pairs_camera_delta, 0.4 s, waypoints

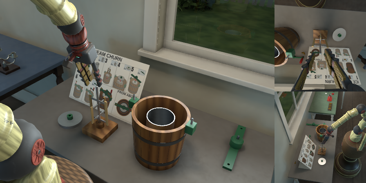R -176 -44 981, 12 63 77, -90 -26 36, 40. Base. Camera 809, 2 -83 -56

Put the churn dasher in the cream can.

position x=+9 y=+41 z=+51 grip=-10 | base forward=+0 left=+0 turn_left=+0.0
